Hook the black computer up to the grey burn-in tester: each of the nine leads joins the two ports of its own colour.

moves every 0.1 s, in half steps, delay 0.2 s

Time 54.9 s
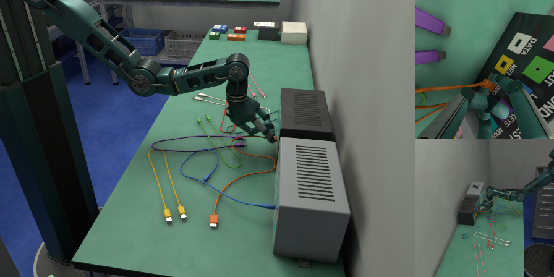C534 R543645468566575493574434486027t500529606i516509657m485509656e454600479

Ri512507500
Ri507504499
Ri499500498m500500498
R498500499i496498498m503498497
Rm505497497
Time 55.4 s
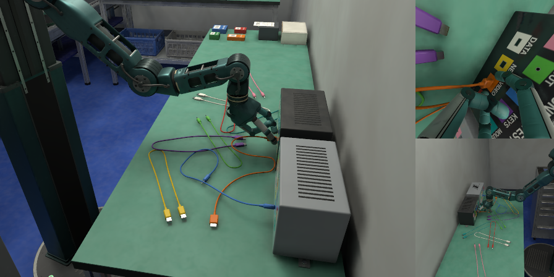C534 R544645468566575493574434486043t500530606i527515656m474515656e454600479

Ri498499498m502499498
Rm499500499
hold
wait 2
R491502504498502496500
R480504509495502492500
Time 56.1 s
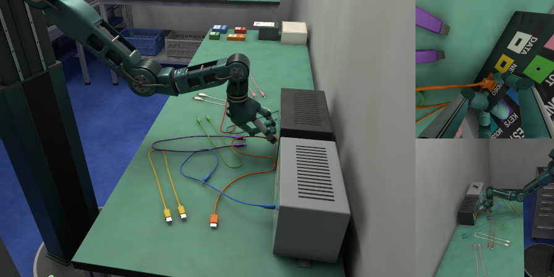C534 R544645468566575493574434486039t500530606i523513653m477513652e454600479

R476506511494502491500
R477504509494502491500
R487502506494502494500
hold
hold
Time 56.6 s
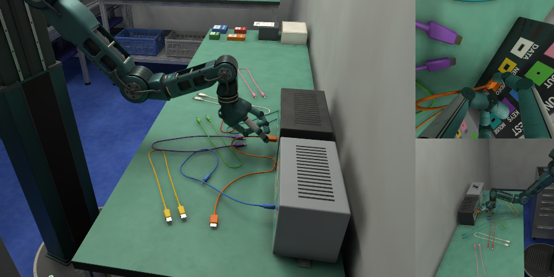C534 R539645470571570488569428488039t500530606i523513653m477513652e446607482

hold
Ri491495499m509495500
Ri488493500m511494501
Ri489493500m511493500
hold
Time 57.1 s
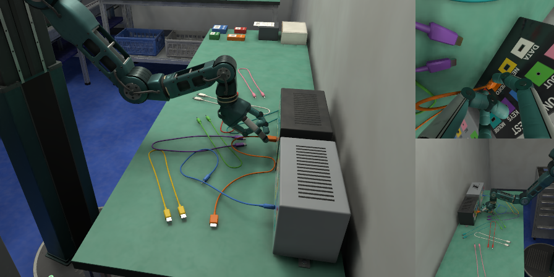C534 R539646470571570487569428488030t500529606i517510653m482510653e446607482

Ri497498499m508495498
Rm510494496
Rm512493495
Rm512493493
Ri497498499m512493492
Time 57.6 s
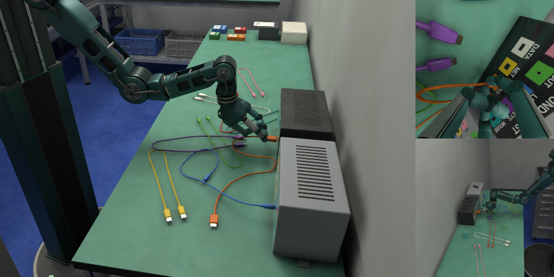C534 R539646469571570487568428488021t500529606i512507653m489506654e446607482

Ri495497498m511494492
Ri497498499m500500499
Rm495503502
Ri497498499m491505504
R501500498
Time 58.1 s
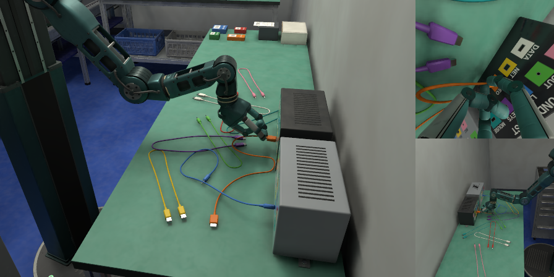C534 R539646470571570487569428488016t500530606i511506653m494503650e446607482

R504502498t500500499i499500499m497501501
Ri501500500m500500501
R506500499
Rm500500502
Rm498501502
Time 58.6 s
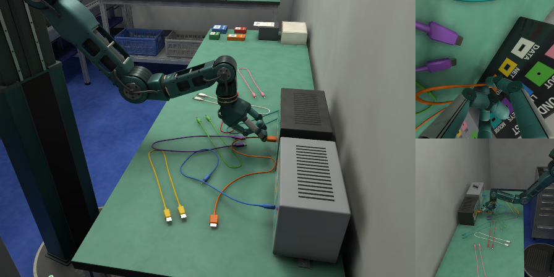C534 R539646469571570487569428488018t500529605i510506652m491505652e446607482

R502500501t500500501m496502502
Rm494503502
Rm493504502
Rm493504502
Rm493504502
Rt500500499
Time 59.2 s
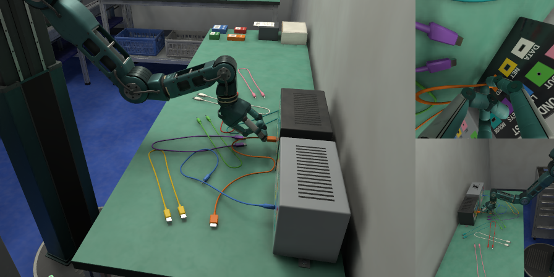C534 R539646470571570487569428488019t500529606i510506652m489506653e446607482

Rm496502502
R504500498m498501502
Rm500500502
Rm501499501
Rt500500501m502499501
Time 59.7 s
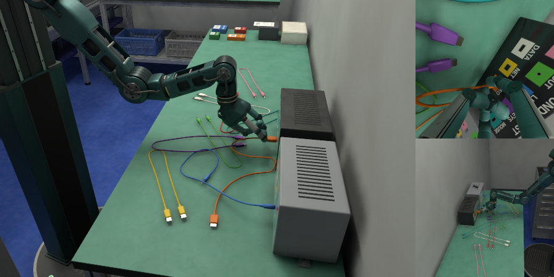C534 R539646469571570487569428488020t500529605i510506652m488507653e446607482

Rm501499500
hold
Rm498501499
Rm496502499
Rt500500499m494503499
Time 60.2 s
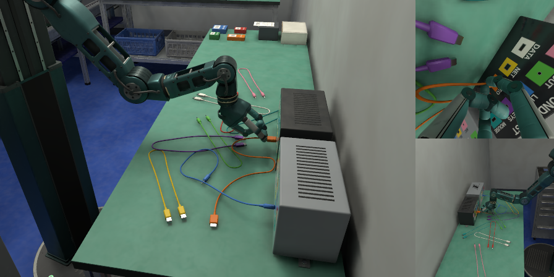C534 R539646469571570487569428488017t500529606i510506652m492505653e446607482

Rm493504501
Ri501501501m493504503
Ri502501501m495503504
R503500499i503501501m500500503
R511502497t500500501i501501500m504497502
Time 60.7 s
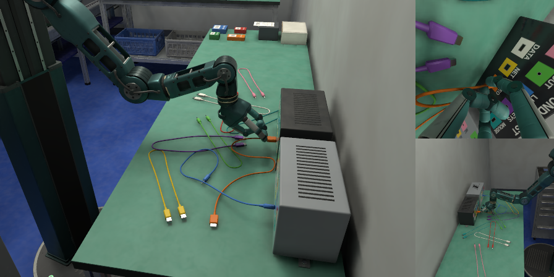C534 R539646469571570487569428488021t500529605i510506652m487507651e446607482

R517504496m506496501
R517502496i498499499
R503502499500500500500i495497498m500500502
Ri492496497m496502501
Rt500500499i490494496m493504500
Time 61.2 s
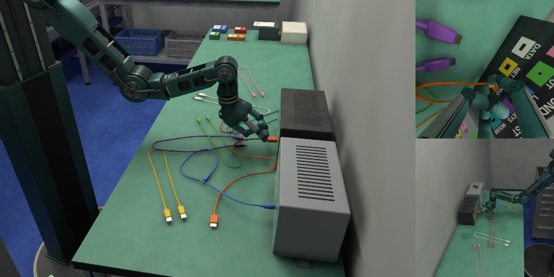C534 R539646469571570487569428488019t500529606i513508653m493504653e447607482

Ri488493495m490506500
Ri487493494m490506499
Ri489493493m491505499
Rt500500501i505503502m504498502
R499504497m510494500
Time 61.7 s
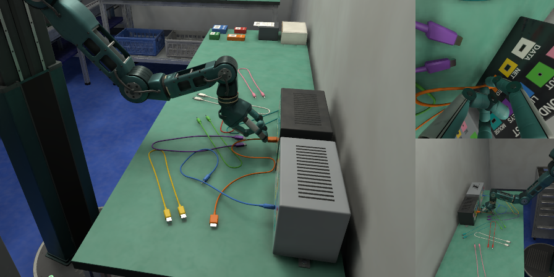C534 R539646469570570487569428488016t500529605i504502650m487508651e447607482

R498504496i508505503
Ri504502501m510494499
R500504500m506496500
Ri503502501m503498500
R502502501t500500499i503502502m499501500
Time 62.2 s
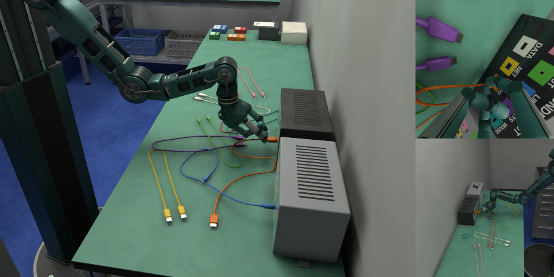C534 R539646468571570487569428488016t500529606i510506652m493504653e447607482

Ri503502503m494503499
Rm490506500
Rm490506499
Rm498501500
Rt500500501i513507501m490506500
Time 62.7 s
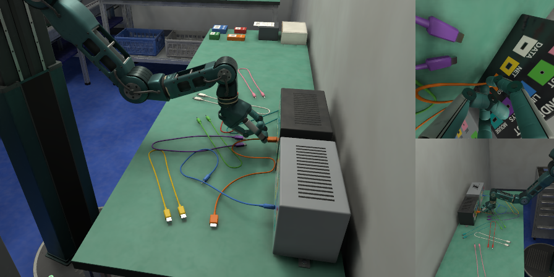C534 R539646468570570487569429488020t500530605i510506653m488507652e447607482

Ri510506499m494503500
Ri510506499m496502500
Ri511506499
Ri514508501
Ri514508504
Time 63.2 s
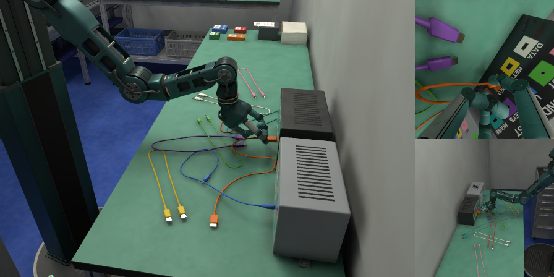C534 R539647468570570487569429488031t500530606i517510651m480512652e447607482

Ri501501502
Ri494496501m499500500
Ri492495499
hold
hold
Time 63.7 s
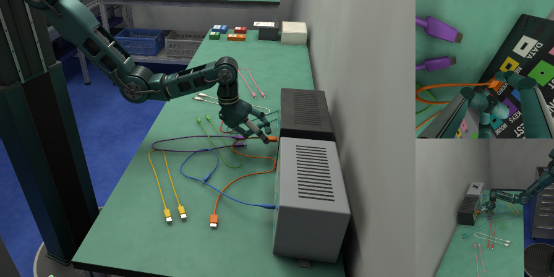C534 R539646468570570487569429488038t500530606i526515653m480511652e447607482

R483496504
R465492506
R460490508
R464492505
R477496502
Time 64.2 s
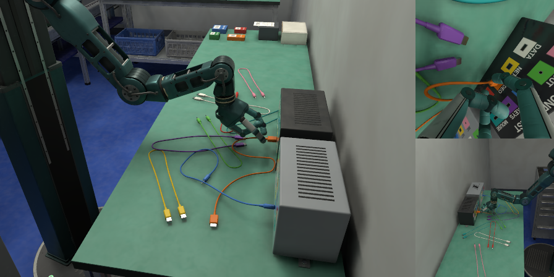C534 R535645469570570487569429488035t500530606i521512653m480512652e442610482

hold
hold
R502500501
hold
hold
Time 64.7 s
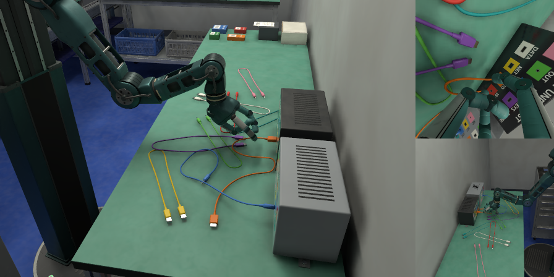C534 R531644470570570487569429488035t500530606i521512653m480512652e440612483

R500496500
R500486500e498486499
R500476500e497474501
R500476500e497474501
R498488499e498486499
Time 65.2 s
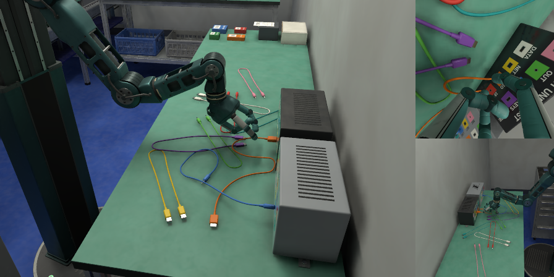C534 R531642470570570487569428488035t500529606i521512652m480512652e440609483

hold
hold
hold
hold
R487494487499502494500
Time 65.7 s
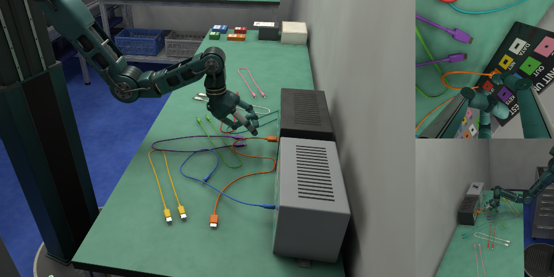C534 R531640470570570487569429488035t500530606i521512652m480512652e440607483

R473490469498504492500
R455494451498514492500
R444498439499526490500
R433500427500536493500
R426500418500544496500
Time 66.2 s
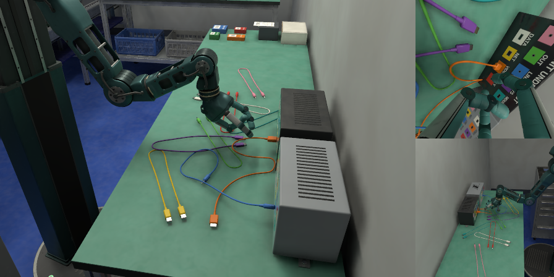C534 R523638462573566481564425484035t500530606i521512652m480512652e430612481

R423500416500550496500
R423502416501550498500
R424502414500550500500
R425502413500550500500
R427504414501550498500
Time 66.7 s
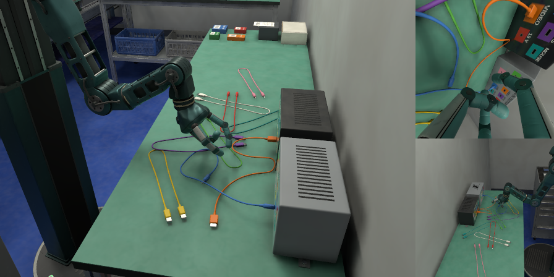C534 R502638438561563452548423458035t500530606i521512652m480512652e419616479

R428506412501550498500
R428510412500548500500
R428514415500544500500
R439522428503530502500
R452530444507518507500
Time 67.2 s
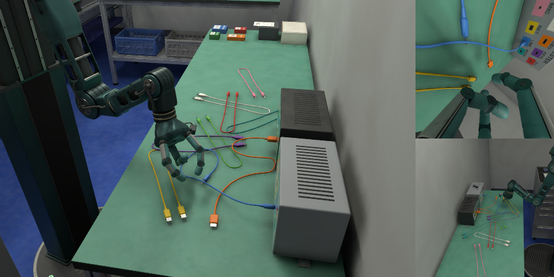C534 R483640416536563432526423442035t500530606i521512652m480512652e415617476

R472530466506508509500
R488526485506502509500
R498516496
R500504500502500501500
hold
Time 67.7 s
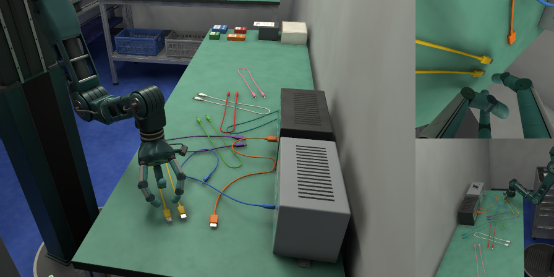C534 R472648402521569431520427434035t500530606i521512652m480512652e415616471

hold
R501514503
R502528504502502501500
R501532503
R500528500
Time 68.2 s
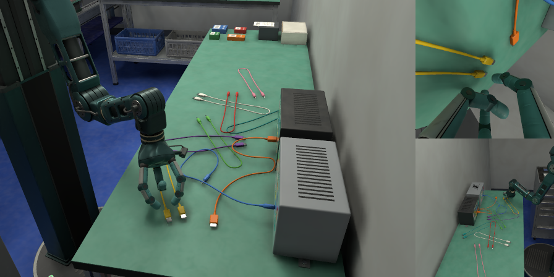C534 R471650403521569431520428434035t500530606i521512652m480512652e414616471

R500520500
R500510500
R502504501
R503504502i499499500
R503504502
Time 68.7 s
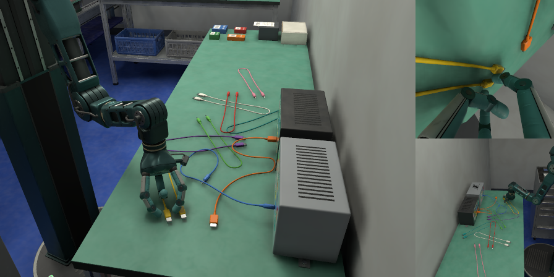C534 R472655403520570431520428433035t500529606i521512652m480512652e414616472

R502504501500500500500i500500501
hold
Ri502501501
Ri502501501
Ri503502500
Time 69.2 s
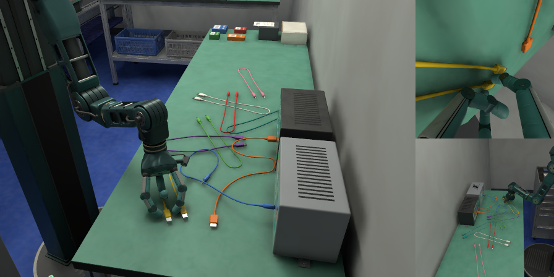C534 R472656403520570431519428433034t500530606i520511653m480512652e414616472

R500498500i502501500
Ri500500499
hold
Ri499499500
hold
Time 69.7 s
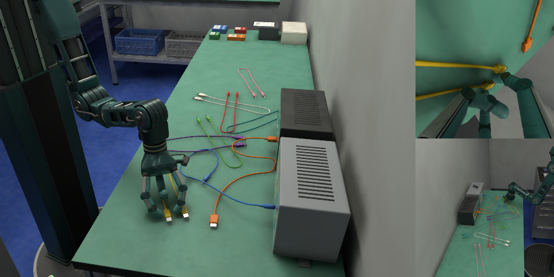C534 R472656403520570431520428433035t500530606i521512653m480512652e414616472

Rm502499500
Ri489494500m511494500
Ri489493500
Ri488493499m512493499
Ri487493496m512493497
Ri484491494m515491495
Ri484491493m516491493
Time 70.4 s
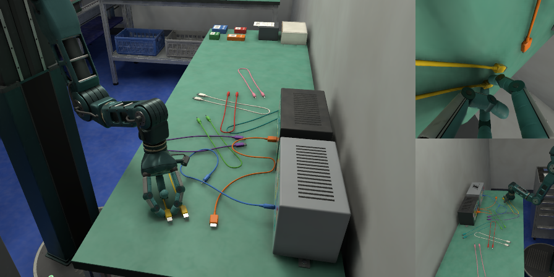C534 R472656403520569431519428433024t500530606i514508655m487508654e414616472

hold
Ri484491492m516491492
hold
hold
R503484499
R507462500500498500500
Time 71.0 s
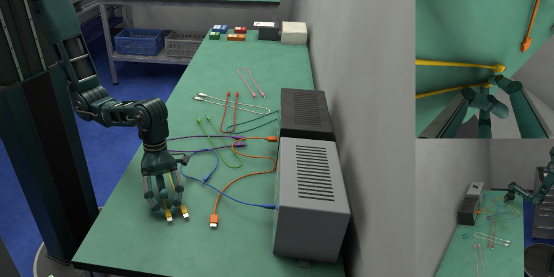C534 R472655403520569431519428434023t500530606i513508656m487507655e414616472

R526448504497490498500
R544450509494480494500
R561466512497462498500
R572482513501446503500
R575494512504438505500
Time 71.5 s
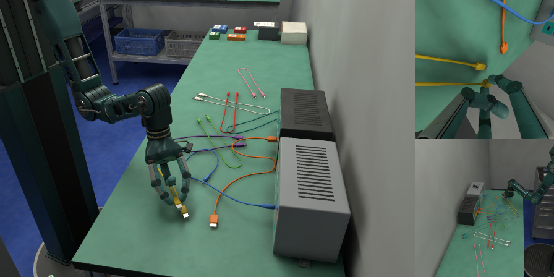C534 R481644405533567434529426439023t500529606i514508656m488507656e418615470

R573498508504436505500
R574500506501436503500
R576498507500436500500
R580498508500436500500
R586500507500440500500
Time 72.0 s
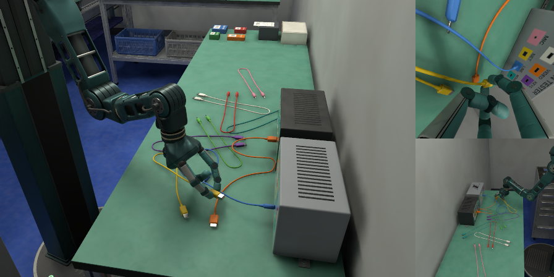C534 R503643408562570464561428466023t500530606i514508656m488507656e428609462

R584504506500458500500
R574508502500478500500
R557508500500490500500
R538506500
R517504499
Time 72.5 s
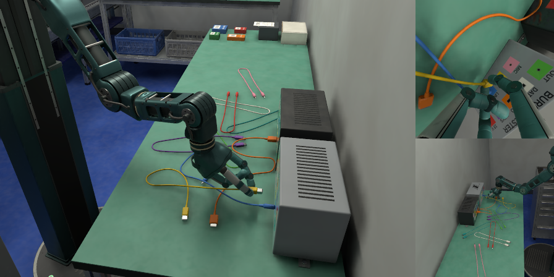C534 R524645410570570487569428488023t500530606i514508656m488507656e442597454

hold
hold
hold
R507498497499502502500
R512498496497502505500
R512498496
